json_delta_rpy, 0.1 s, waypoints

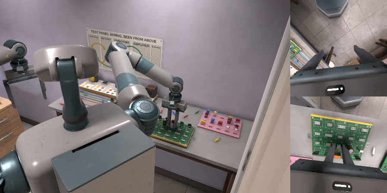R 269 -605 39, 0 0 -100, 89 46 0, 27. L 623 28 254, 0 0 -100, 0 100 0, 128. Base. Camera -440 150 837, 68 -53 -51, -61 -80 2

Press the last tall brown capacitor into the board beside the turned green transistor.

{"right": {"position": {"x": -1.1, "y": -3.6, "z": 37.9}, "rotation": {"roll": -0.1, "pitch": -0.1, "yaw": 0.0}}, "left": {"position": {"x": 0.7, "y": -0.3, "z": -0.7}, "rotation": {"roll": -0.1, "pitch": 0.0, "yaw": 0.0}}, "base": {"forward": 0.0, "left": -0.2, "turn_left": 0.0}}
